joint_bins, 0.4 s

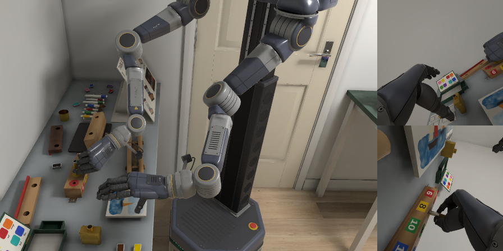R joints 9 61 -123 51 -12 -53 57, 671 -128 70, 62 -63 -46, 72 69 2, 0, tips 16 36 124, 16 58 125, 6 46 62, -10 43 56, -22 42 51. L joints -13 50 72 45 33 -71 -104, 691 148 151, 48 -43 -76, -57 51 -65, 96, tips 15 12 123, 21 -106 124, 4 -106 125, -13 -107 122, -28 -104 102. Torso joints 694. Base. Camera 1025 670 788, -62 -56 -54, -70 71 7

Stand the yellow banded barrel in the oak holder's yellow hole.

128 126 131 123 131 138 129 0 127 121 130 127 135 130 128 128 128 128 128 128 128 128 128 128 128 128 127 128 128 128 255 128 128 128 128 128 128 128 128 128 128 128 128 128 128 128 128 128 128 128
